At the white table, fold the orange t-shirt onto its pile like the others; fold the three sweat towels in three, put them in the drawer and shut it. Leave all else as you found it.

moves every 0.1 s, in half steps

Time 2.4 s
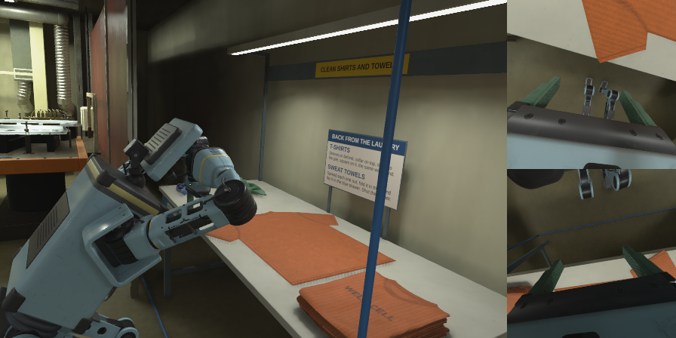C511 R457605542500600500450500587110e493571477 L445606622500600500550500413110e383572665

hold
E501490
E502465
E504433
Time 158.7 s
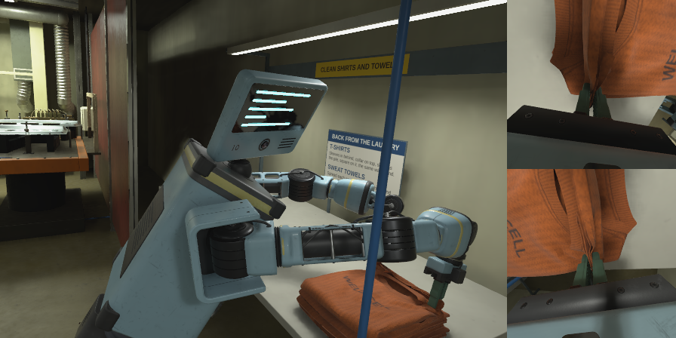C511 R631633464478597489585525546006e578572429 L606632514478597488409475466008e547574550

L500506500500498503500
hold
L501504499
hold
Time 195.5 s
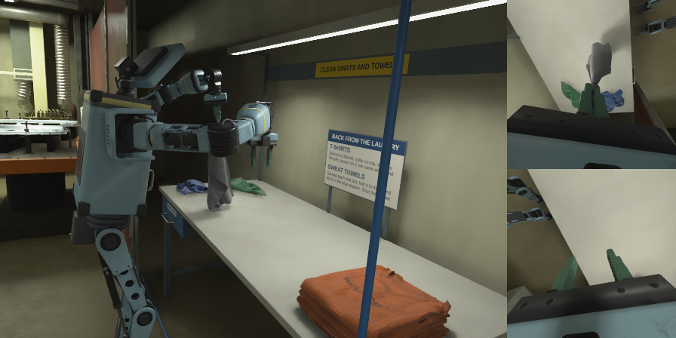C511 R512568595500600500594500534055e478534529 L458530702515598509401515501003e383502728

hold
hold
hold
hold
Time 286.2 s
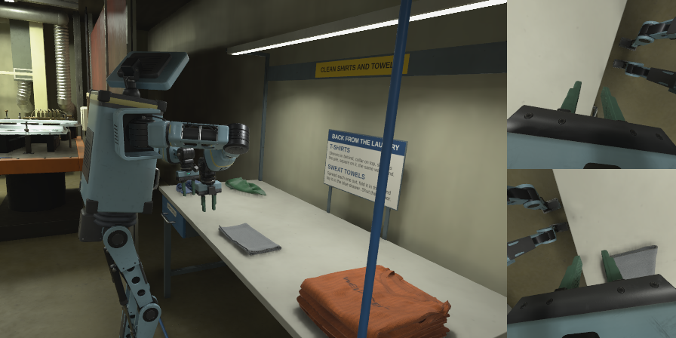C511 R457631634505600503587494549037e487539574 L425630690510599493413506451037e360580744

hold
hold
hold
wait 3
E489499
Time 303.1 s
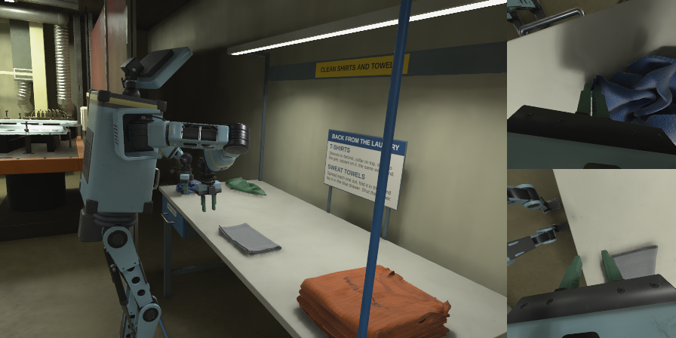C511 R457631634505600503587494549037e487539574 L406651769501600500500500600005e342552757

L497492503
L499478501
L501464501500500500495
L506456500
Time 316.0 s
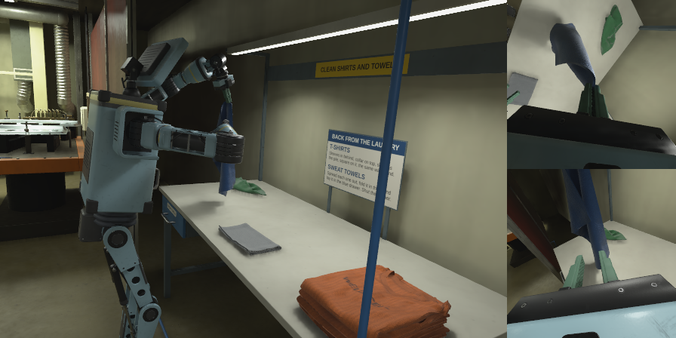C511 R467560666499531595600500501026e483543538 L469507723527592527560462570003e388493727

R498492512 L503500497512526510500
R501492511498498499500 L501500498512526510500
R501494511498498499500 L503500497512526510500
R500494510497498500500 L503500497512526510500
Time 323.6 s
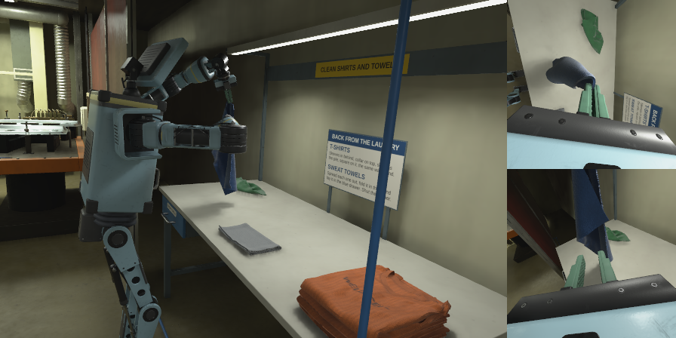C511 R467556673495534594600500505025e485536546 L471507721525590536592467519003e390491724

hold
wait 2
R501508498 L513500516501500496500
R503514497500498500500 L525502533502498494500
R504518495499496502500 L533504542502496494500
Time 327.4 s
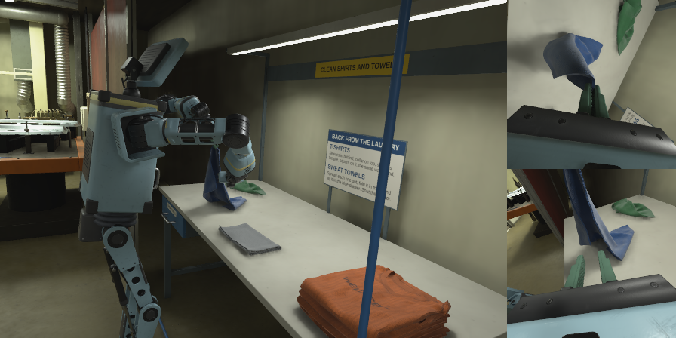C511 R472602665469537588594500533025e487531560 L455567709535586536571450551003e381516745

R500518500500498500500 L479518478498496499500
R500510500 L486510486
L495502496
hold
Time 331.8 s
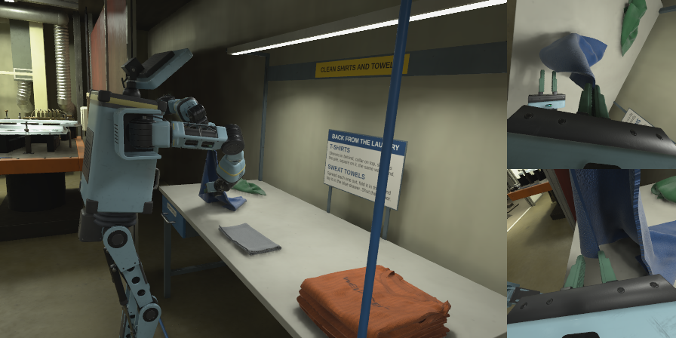C511 R449623691450544575583500556025e481543598 L453569706535586536569450552003e381517745

hold
hold
hold
hold
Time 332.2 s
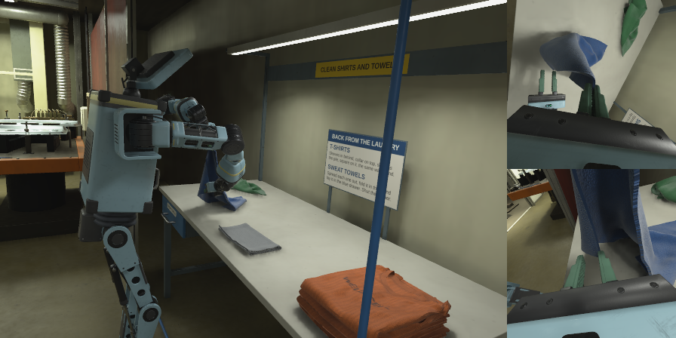C511 R449623691450544575583500556025e481543598 L453569706535586536569450552003e381517745

R509496492500500500503
R517490483500500500510
R522488484
R523490489
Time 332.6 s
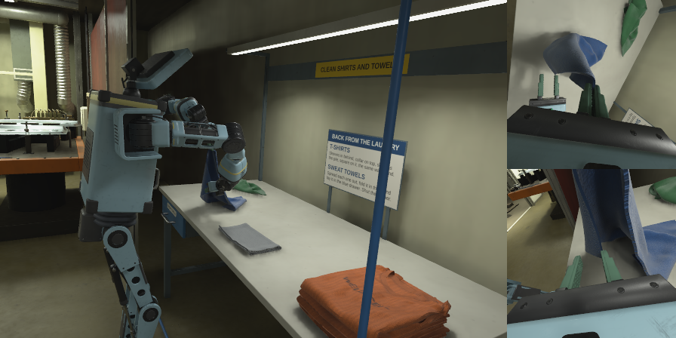C511 R452622688450544575583500556035e482540595 L453569706535586536569450552003e381517745

R515494496
hold
hold
hold
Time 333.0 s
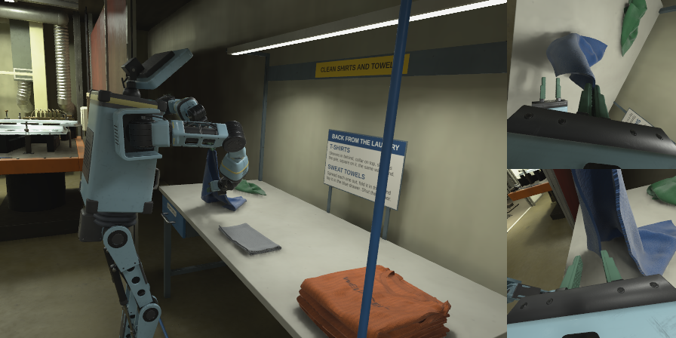C511 R454621687450544575583500556035e482539595 L453569706535587536569450552003e381517745

hold
hold
hold
hold
hold
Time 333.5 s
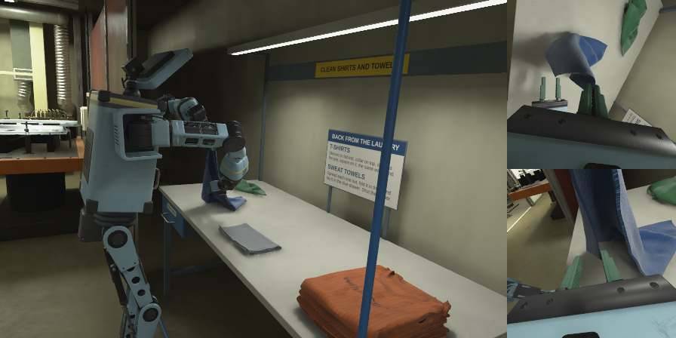C511 R454621687450544575583500556035e482539595 L453569706535586536569450552003e381517745

hold
hold
hold
hold
R508500506
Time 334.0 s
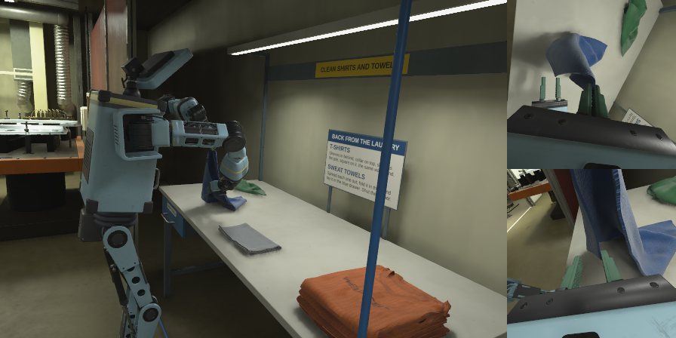C511 R454621688450544575583500556035e482539595 L453569706535586536569450552003e381517745

R515502513
R507506520
R496510522
R489512522
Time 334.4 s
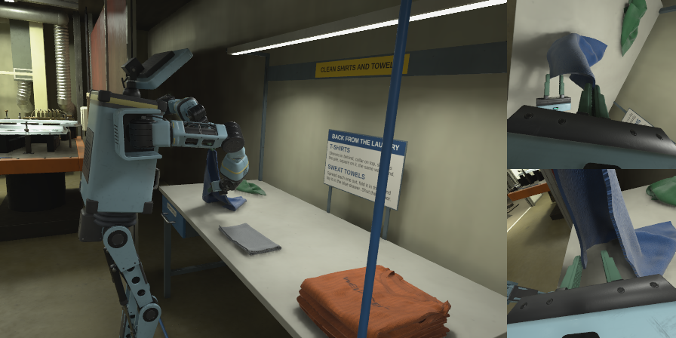C511 R455622692450544574583500556035e481541599 L453569706535587536569450552003e381517745

R489510519
R492506511
R496502505
R502500501
hold
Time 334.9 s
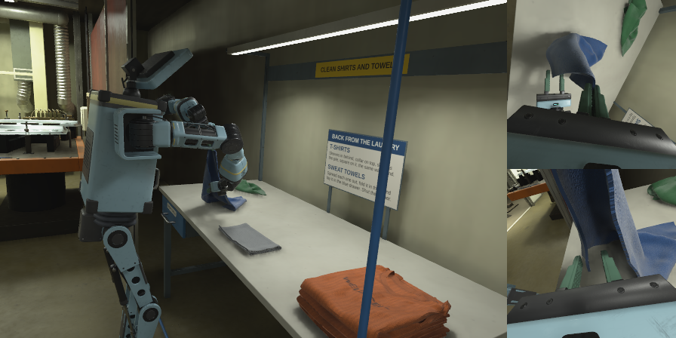C511 R454623694450544575583500556035e479542601 L453569706535586536569450552003e381517745

hold
hold
hold
hold
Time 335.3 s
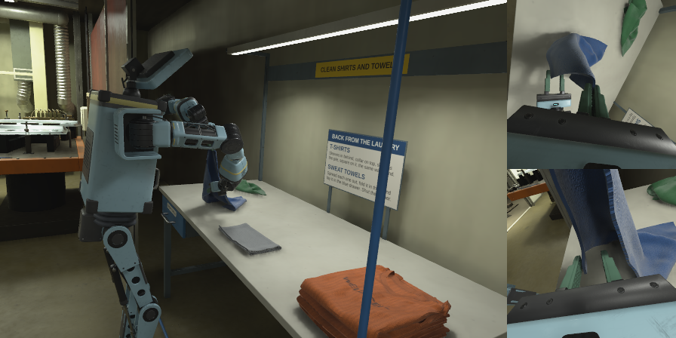C511 R454623694450544575583500556035e479542601 L453569706535586536569450552003e381517745

hold
hold
R500500500500500500491
hold
hold
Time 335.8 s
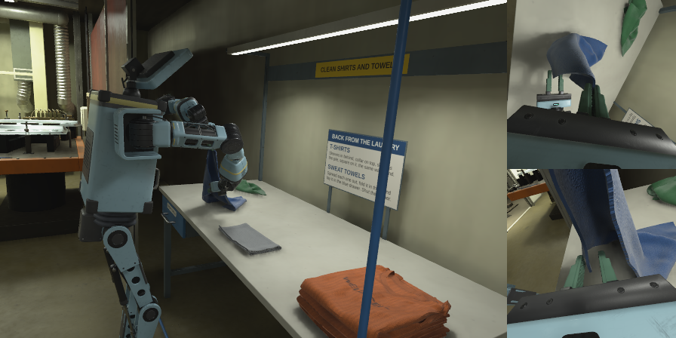C511 R454623694450544575583500556026e479542601 L453569706535586536569450552003e381517745

hold
R500500500500500500491
R498500499
R498500499500500500492
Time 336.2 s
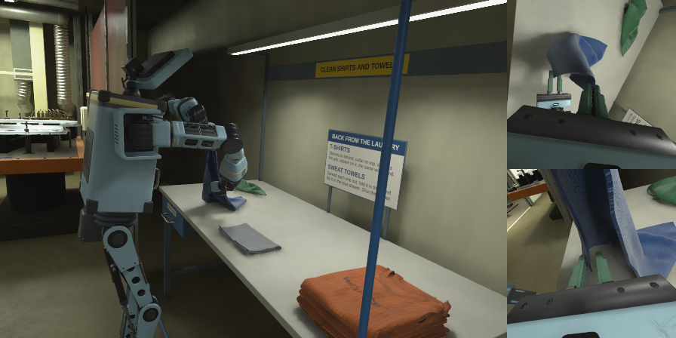C511 R454623694450544575583500556017e480542601 L453569706535586536569450552003e381517745

hold
R500500500500500500492
R498500499
hold
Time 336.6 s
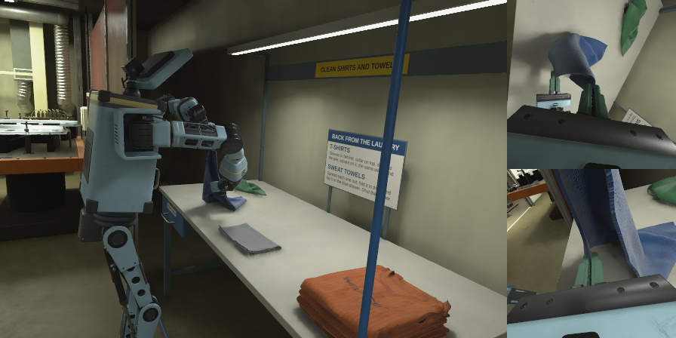C511 R454623694450544575583500556003e480542601 L453569706535586536569450552003e381517745

hold
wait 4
L500498500498498499500
R501494498498504499500 L502494501495492496500
R504490495498508496500 L503490502494486495500
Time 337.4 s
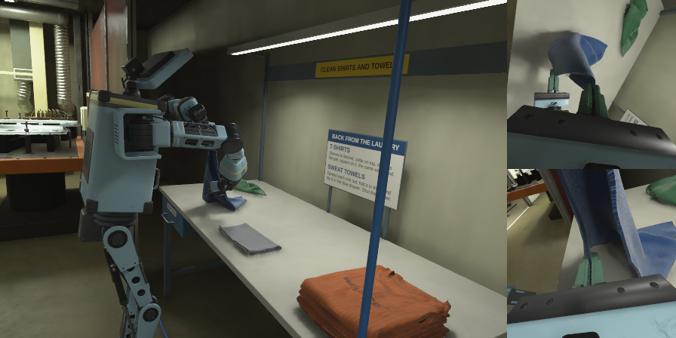C511 R454623694452545575584500554003e480542600 L453568706535587535567450556003e381517745

R508486493498510496500 L503488502492484494500
R506486492498512496500 L504486501490482493500e496492499
R508484493498512496500 L505486504490480493500
R509482492498514496500 L505484504492480491500
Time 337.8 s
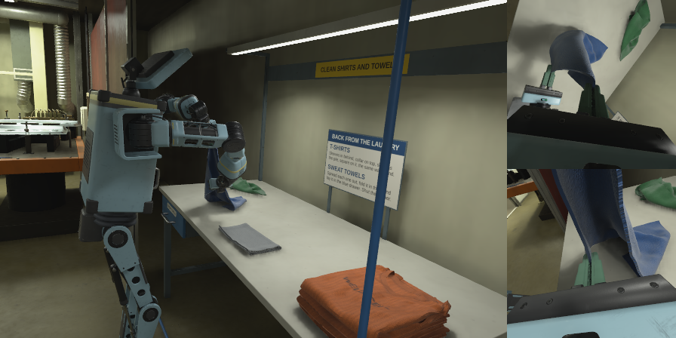C511 R455619692460547578588498547003e482540595 L454565707535587534556451567003e381516744

R507482490498514496500 L505486504489478492500
R507480490496514495500 L505482504489478492500
R509478492496514495500 L505482504489476492500
R510476490498516496500 L505482504488476489500
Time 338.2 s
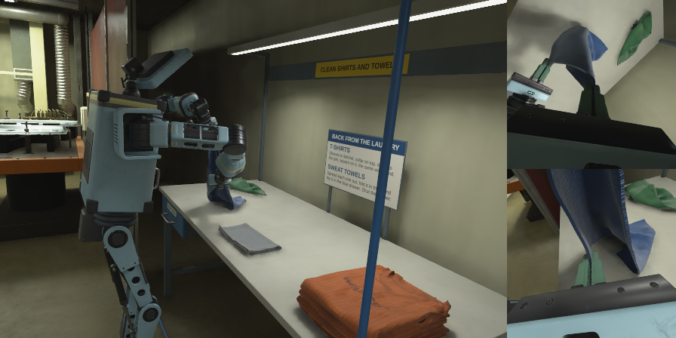C511 R457615690470551581593496537003e485541586 L455562707535588532540455580003e380515745

R511474488498516496500 L506482502488476489500
R512474487496516495500 L508482503487474491500
R514472488496516495500 L508478503487474491500
R515472486496518495500e501532458 L506478505487474491500
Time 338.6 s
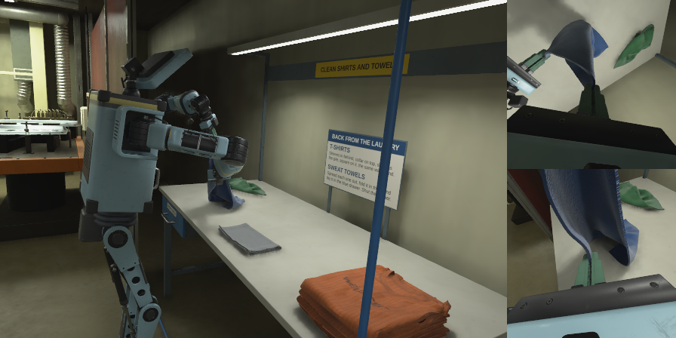C511 R459609687481554582596493526003e486551573 L456557708536588531521460589003e380515745

R515470486498518493500e499522467 L506480505487472488500
R515468486498518493500e498520472 L506480505487472488500
R515466486498518493500e498512476 L508478503485472489500
R515466483495516494500e500500483 L508478503485472489500
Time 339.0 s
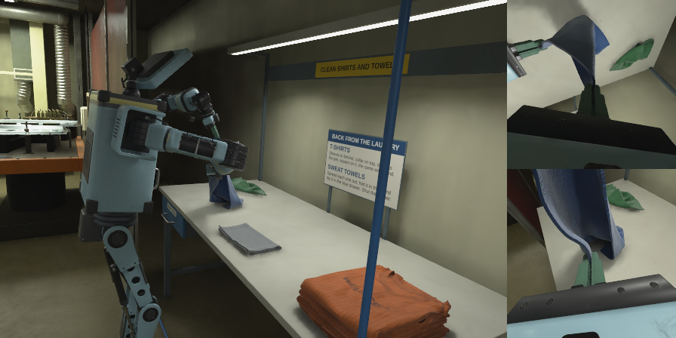C511 R462602684495557582598489514003e486554567 L458553709537588529499469595003e380514745

R515464483492510491500 L509476504484470488500
R513464482490504490500 L509478504483470490500
R516462482489502487500 L509476504483470490500
R520460480489502487500 L509476504483470490500e497490498
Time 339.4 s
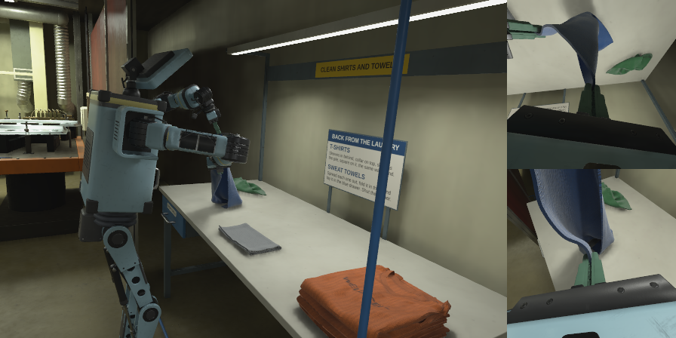C511 R465595680501562579598483511003e487547565 L459549710537589526478481596003e380514744

R524458481489502487500 L509476504483470490500e496490499
R526456482489502487500 L508476503481470489500
R526456482489502487500 L510476503481470489500
R527450483489502487500e498442493 L511474505482470487500
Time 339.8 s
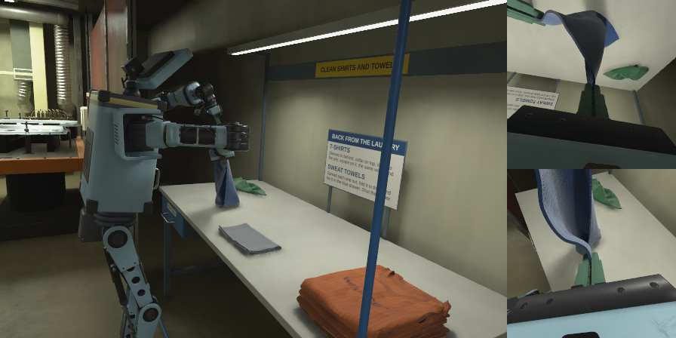C511 R471585675509568573596474512003e488537563 L462543710539589522454498589003e379512744

R529450481489502487500 L509474504481470489500
R530450482488502486500 L509476504481470489500
R529452484487502488500 L510478503483470490500
R531450485489502487500 L510476503483470490500
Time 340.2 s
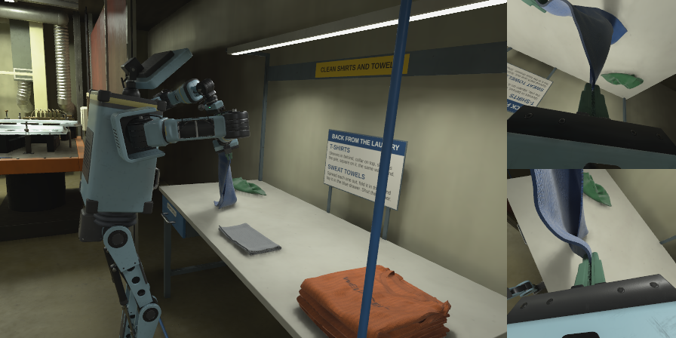C511 R477574672516573566593467513003e487525561 L464538711542589519436514576003e379511744

R529450484489502487500 L511476505481470489500
R529448484489502487500e491454496 L511478505481470489500
R527450487489502487500 L509478504483470490500
R525452489489500487500 L509480504481470489500
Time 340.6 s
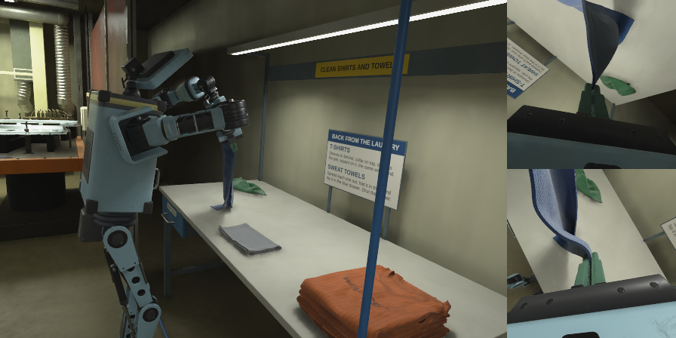C511 R483563668524576560590460515003e485517560 L466533712545588517423528557003e380511743

R525452489488498489500 L509480504480472490500
R523454489487498491500 L509482504478476493500
R522454491487498491500 L509482502476478495500
R523454492487496491500 L509484502476476495500
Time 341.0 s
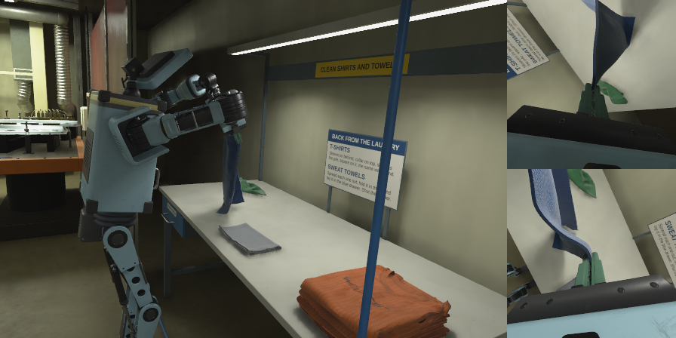C511 R488553666528580553587455521003e483510561 L468529713546588510416540536003e380511743

R524456491488496493500 L509484502478476493500
R523456492488498493500 L510484503478478493500
R522456491489498492500 L509484504478478493500e494496501
R520456493489496492500 L506486505478478493500
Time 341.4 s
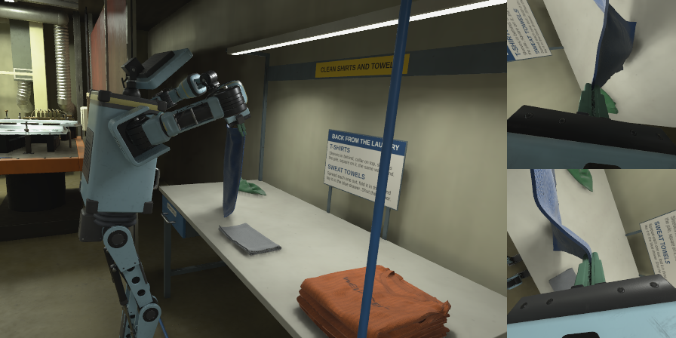C511 R493543664531583547584453527003e481505562 L470526713549587504413548514003e380511743

R522458494489496492500 L508486503479478495500
R521460495489496492500 L508488503479480495500
R521460495489498492500e488474513 L509488502479480495500
R521460495489498492500e486472512 L508486503479480495500
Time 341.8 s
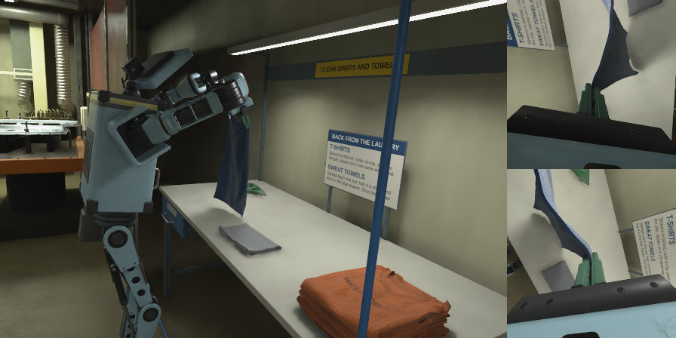C511 R498534663535585541581451533003e479500565 L471523714552585498415552492003e379511744

R518462496490498493500 L508488503481482496500
R518462496490498493500 L508490503482482494500
R518464496489496495500 L508490503484482495500
R517466497489496495500 L508490503484482495500
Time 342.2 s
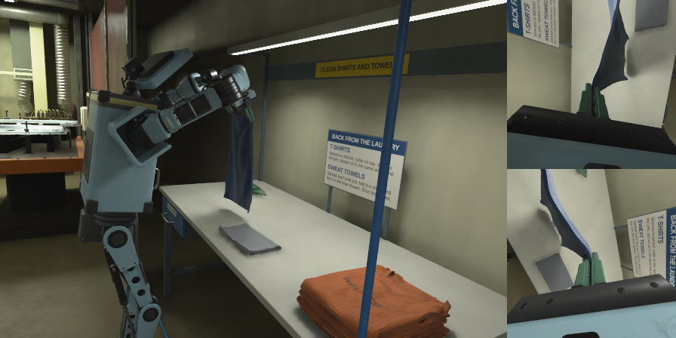C511 R502526662537586535578451539003e476496568 L473521715555583494419552474003e379512744

R517468497492498494500 L506490502484484495500
R516468499492498494500 L506490502485484497500
R514470498492498494500 L506492502485486497500
R513474499494498495500 L506492502488488496500
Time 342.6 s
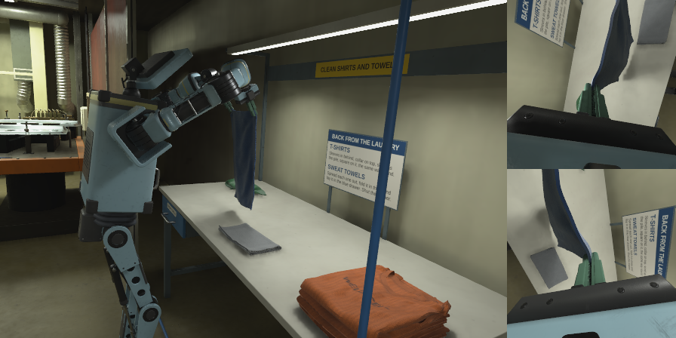C511 R505520662540587530576450543003e474493571 L474519715558581491424551460003e379512744

R508486499 L503496502491492498500
R503494500
hold
hold
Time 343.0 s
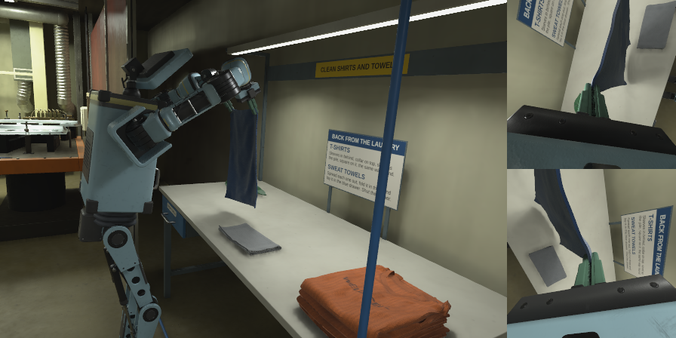C511 R505519661540587529575450543003e474492572 L475518715559580490425550457003e379512745

R500500500
E494492
E484476
E476463
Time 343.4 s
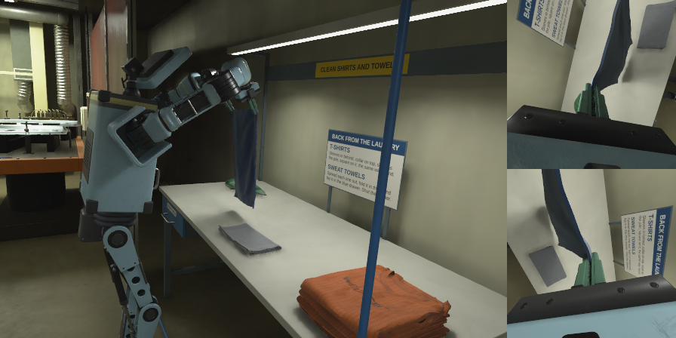C511 R505519662541587530575450543003e474492572 L475518715559580490425550457003e379512745

E478467
hold
hold
hold
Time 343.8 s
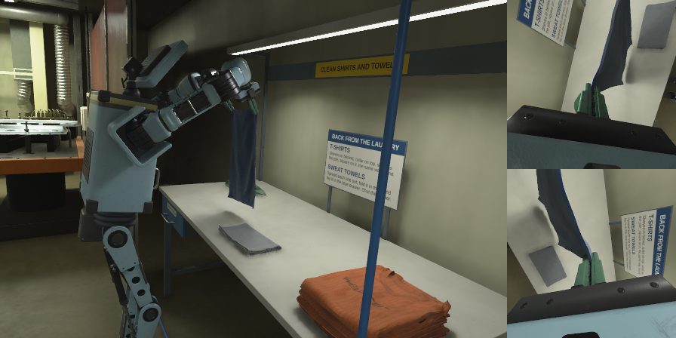C511 R505519661540587530575450543003e474492572 L475518715559580490425550457003e379512745

hold
hold
hold
hold
